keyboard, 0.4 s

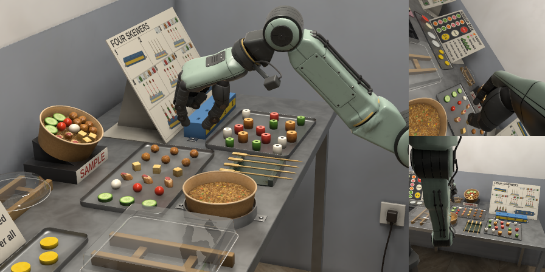R -31 482 1270, -21 93 31, -98 -21 -3, 12, tips 19 32 149, 21 74 150, 8 53 90, -14 48 80. Base. Camera 672, -1 38 93, 100 2 0

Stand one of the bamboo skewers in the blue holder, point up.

> d31 f27 w20 i6 q15 j1 x7 thumb 0 3 0 index 0 -1 0 middle -1 0 0
